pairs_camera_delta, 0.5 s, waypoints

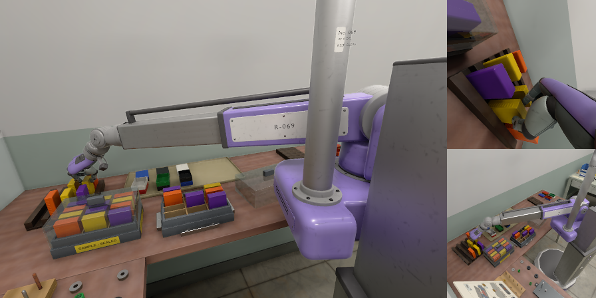R -529 124 812, -14 67 73, -93 16 -33, 3, tips 15 31 121, 16 64 122, 7 35 83, -9 31 75, -18 32 67. Base. Camera 441, -5 -94 -33

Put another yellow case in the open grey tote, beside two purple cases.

position x=-1 y=-19 z=-6 grip=-3 thumb thumb_x=+1 thumb_y=+13 thumb_z=-4 index index_x=+2 index_y=-11 index_z=-3 middle middle_x=+0 middle_y=-3 middle_z=-7 ring ring_x=+0 ring_y=-2 ring_z=-7 little little_x=+1 little_y=-1 little_z=-8 | base forward=+0 left=+0 turn_left=+0.0
